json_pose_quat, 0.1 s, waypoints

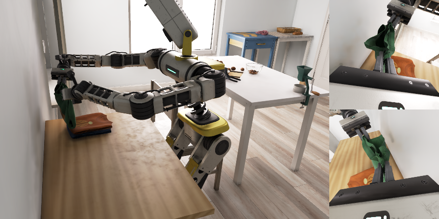R 537 -378 225, 30 86 -42, 95 -29 8, 7. L 524 -232 226, 16 -89 -42, -99 -13 -8, 7. Base. Camera 713 1041 710, -44 -80 -41, -88 47 3
{"right": {"position": [0.537, -0.378, 0.225], "rotation": [0.293, -0.666, -0.519, -0.450], "gripper": 0.007}, "left": {"position": [0.524, -0.232, 0.226], "rotation": [0.326, 0.620, -0.572, 0.427], "gripper": 0.007}, "base": [0.000, 0.000, 0.000]}

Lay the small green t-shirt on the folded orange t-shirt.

{"right": {"position": [0.538, -0.379, 0.220], "rotation": [0.300, -0.668, -0.516, -0.444], "gripper": 0.005}, "left": {"position": [0.525, -0.230, 0.222], "rotation": [0.325, 0.620, -0.572, 0.428], "gripper": 0.004}, "base": [-0.001, 0.000, 0.000]}
